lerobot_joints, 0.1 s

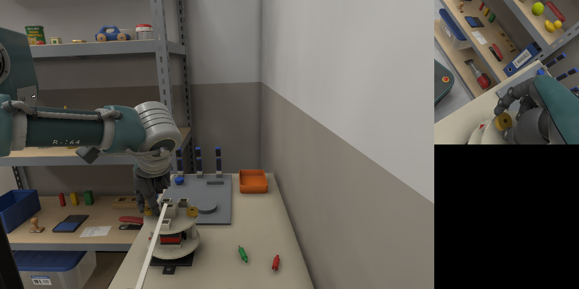R joints 43 81 -60 108 117 -67 -81, 380 -276 105, -1 1 -100, -9 100 1, 1, tips 2 35 124, 28 58 125, 7 44 72, -10 41 64, -21 41 57. Torso joints 813. Base. Camera 389 -793 397, 26 92 -30, 96 -29 -4
{"j1.pos": 43.5, "j2.pos": 80.5, "j3.pos": -60.4, "j4.pos": 107.6, "j5.pos": 116.5, "j6.pos": -66.5, "j7.pos": -81.0, "grip.pos": 1, "thumb_x.pos": 2.0, "thumb_y.pos": 34.9, "thumb_z.pos": 124.5, "index_x.pos": 27.9, "index_y.pos": 57.6, "index_z.pos": 125.0, "middle_x.pos": 6.7, "middle_y.pos": 44.0, "middle_z.pos": 72.1, "ring_x.pos": -9.7, "ring_y.pos": 41.5, "ring_z.pos": 63.6, "little_x.pos": -21.2, "little_y.pos": 40.6, "little_z.pos": 57.1, "t1.pos": 813.3, "forward.pos": 0.0, "left.pos": 0.0, "turn_left.pos": 0.0}

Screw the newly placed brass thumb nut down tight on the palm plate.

{"j1.pos": 43.4, "j2.pos": 80.6, "j3.pos": -60.4, "j4.pos": 107.6, "j5.pos": 116.5, "j6.pos": -66.5, "j7.pos": -81.0, "grip.pos": 0, "thumb_x.pos": 13.0, "thumb_y.pos": 41.9, "thumb_z.pos": 123.5, "index_x.pos": 23.7, "index_y.pos": 50.1, "index_z.pos": 121.6, "middle_x.pos": 6.6, "middle_y.pos": 44.0, "middle_z.pos": 72.2, "ring_x.pos": -9.8, "ring_y.pos": 41.4, "ring_z.pos": 63.8, "little_x.pos": -21.7, "little_y.pos": 40.6, "little_z.pos": 56.3, "t1.pos": 813.3, "forward.pos": 0.2, "left.pos": 0.0, "turn_left.pos": 0.0}
